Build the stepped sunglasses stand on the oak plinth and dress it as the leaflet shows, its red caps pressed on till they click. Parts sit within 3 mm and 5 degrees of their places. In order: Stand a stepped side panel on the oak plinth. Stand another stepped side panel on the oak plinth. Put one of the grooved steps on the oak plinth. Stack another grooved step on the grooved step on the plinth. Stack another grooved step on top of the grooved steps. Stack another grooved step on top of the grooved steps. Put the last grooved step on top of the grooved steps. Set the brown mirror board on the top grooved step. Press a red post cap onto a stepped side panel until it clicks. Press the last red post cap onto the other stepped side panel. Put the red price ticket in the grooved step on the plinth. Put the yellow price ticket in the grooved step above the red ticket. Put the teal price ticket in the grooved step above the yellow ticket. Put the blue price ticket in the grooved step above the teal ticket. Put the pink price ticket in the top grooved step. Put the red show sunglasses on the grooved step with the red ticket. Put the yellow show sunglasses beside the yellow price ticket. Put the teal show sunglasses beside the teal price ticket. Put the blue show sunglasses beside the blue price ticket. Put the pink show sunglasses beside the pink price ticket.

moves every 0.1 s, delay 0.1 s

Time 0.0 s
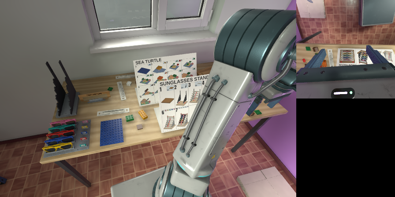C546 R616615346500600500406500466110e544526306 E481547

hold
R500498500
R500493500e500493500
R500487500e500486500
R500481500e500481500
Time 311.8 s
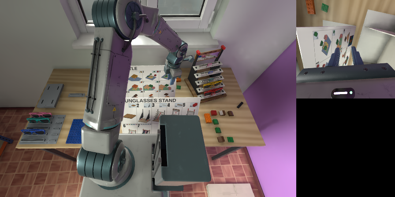C557 R563660374500600500508500400031e506544340 E423557

E652500
E643500
E624500
E595500
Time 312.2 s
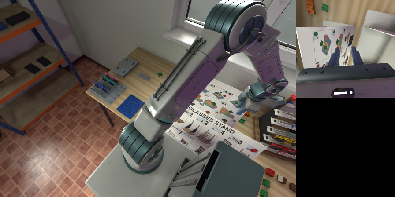C557 R634660311500600500448500415031e567544317 E459557

E559500
hold
hold
hold
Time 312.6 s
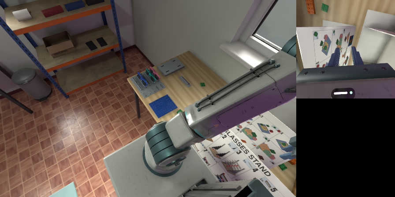C557 R647660283500600500432500427031e582544302 E470557

hold
hold
hold
R489503513
R478506526500501500500
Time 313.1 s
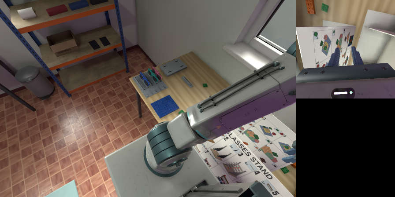C557 R644661286500600500431500427031e581543303 E471557

R471508536500502500500
R468509540500502500500
R466510542500502500500
R465509542500502500500
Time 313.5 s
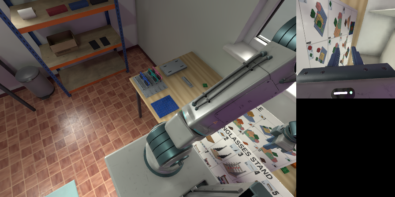C557 R632664301500600500429500429031e574539310 E471557

R465510541500502500500e481495523
R466510541500502500500e481497524
R466510542500502500500
R465510541500502500500
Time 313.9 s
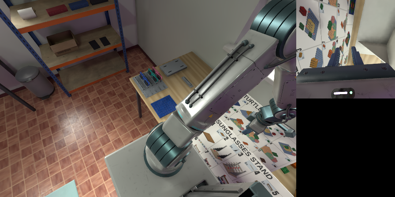C557 R615669321501600500427500432031e565538320 E471557

R465510541500502501500
R465510541500502501500
R465510541
R464510541500502500500e478504524
